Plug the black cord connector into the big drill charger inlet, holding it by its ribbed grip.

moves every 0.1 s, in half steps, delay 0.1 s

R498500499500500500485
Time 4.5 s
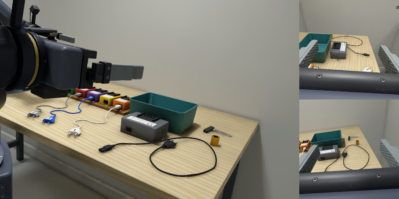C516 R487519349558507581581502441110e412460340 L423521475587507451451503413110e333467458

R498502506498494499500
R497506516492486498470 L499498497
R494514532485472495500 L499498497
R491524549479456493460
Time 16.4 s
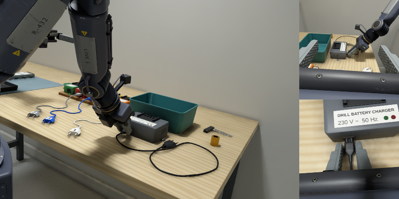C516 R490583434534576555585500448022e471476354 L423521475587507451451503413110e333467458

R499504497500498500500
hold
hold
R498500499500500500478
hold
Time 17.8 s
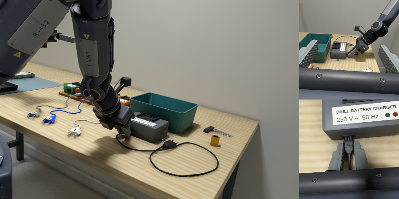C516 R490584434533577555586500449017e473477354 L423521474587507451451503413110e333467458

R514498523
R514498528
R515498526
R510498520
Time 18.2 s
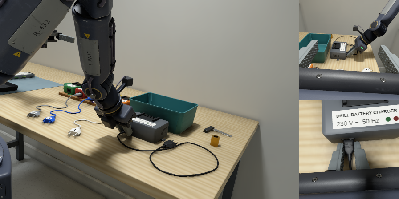C516 R491584435532578554586500449017e473477356 L423521474587507451451504413110e333467458

hold
hold
R505498512
R501498504
R496498499
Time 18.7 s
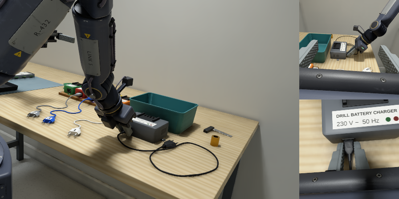C516 R491584435533577554586500449017e473477356 L423521475587507451451503413110e333467458

R494498494
hold
L497498497
R494498492 L497498497
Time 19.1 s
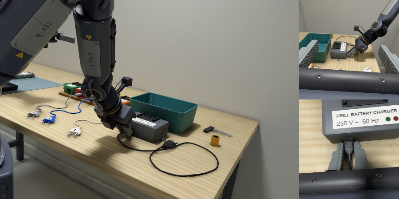C516 R491584435533576555586500449017e474477355 L423521475587507451451503413110e333467458

hold
R499498497
R498498499
hold
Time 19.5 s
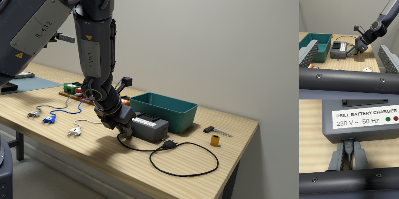C516 R491584435533576555586500449017e474477355 L423521475587507451451503413110e333467458

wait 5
R498498499500500500513
hold
hold
hold
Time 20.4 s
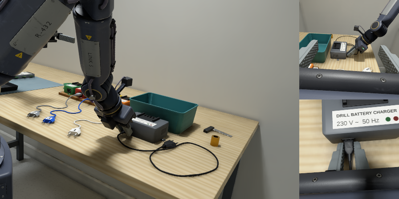C516 R491584435533576555586500449017e474477355 L423521475587507451451503413110e333467458

hold
R501500498
R501500498500500500520
R495486490
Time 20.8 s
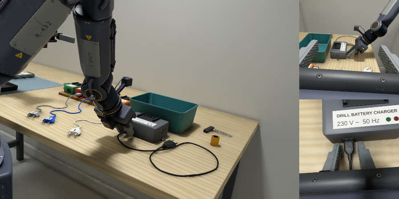C516 R491585435533576555586500449044e474477355 L423521475587507451451503413110e333467458

R486466479503500499500
R476444463
R469430451503500499500
R469430451503500499500
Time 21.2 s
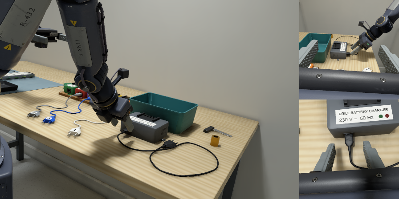C516 R487576429534576556586500449050e465472349 L423521475587507451451503413110e333467458

R476446457
R481460467502500501500
R488478484
R495494494
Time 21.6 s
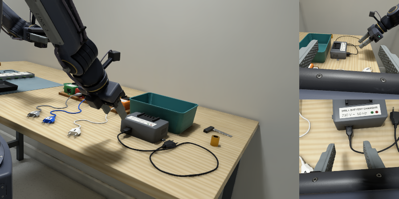C516 R482565421534574558586500449050e444464338 L423521475587507451451503413110e333467458

hold
hold
hold
hold
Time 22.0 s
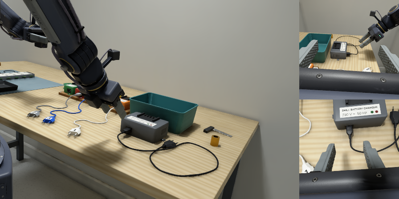C516 R482565421534574557586500449050e443463337 L423521475587507451451503413110e333467458

hold
hold
hold
hold
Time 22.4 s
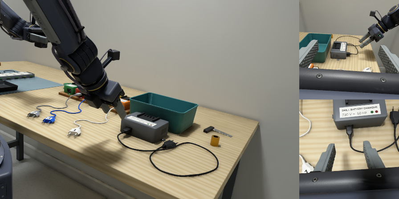C516 R482565421534574557586500449050e443463337 L423521475587507451451503413110e333467458

hold
hold
hold
hold
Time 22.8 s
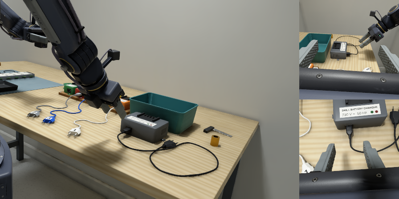C516 R482565421534574557586500449050e443463337 L423521475587507451451503413110e333467458

done
